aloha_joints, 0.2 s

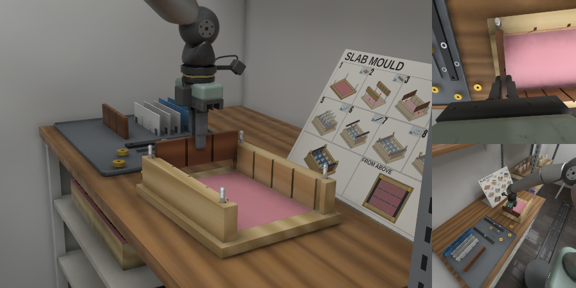R joints 27 44 17 90 -15 49 -8, 593 -156 99, -1 0 -100, 6 -100 0, 11. Torso joints 583. Base. Camera 125 -1073 400, 47 84 -29, 88 -48 2
[0.476, 0.762, 0.294, 1.572, -0.270, 0.853, -0.139, 0.10, 0.583, 0.000, 0.000, 0.000]

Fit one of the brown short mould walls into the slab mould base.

[0.469, 0.795, 0.283, 1.578, -0.279, 0.812, -0.133, 0.00, 0.583, 0.000, 0.000, 0.000]
